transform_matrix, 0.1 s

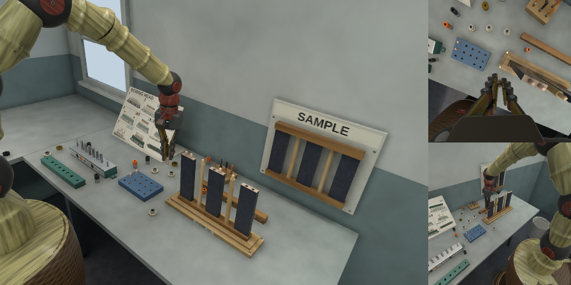R 553 -165 239, 0 1 -100, 29 -96 -1, 9. Base. Camera -219 -688 812, 80 35 -48, 44 -89 9
matrix: 0.958 0.288 0.004 0.553 0.288 -0.958 0.009 -0.165 0.006 -0.007 -1.000 0.239; gripper: 0.009
base: 0.000 0.000 0.000

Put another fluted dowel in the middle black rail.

matrix: 0.958 0.288 -0.001 0.550 0.288 -0.958 0.001 -0.214 -0.001 -0.001 -1.000 0.268; gripper: 0.007
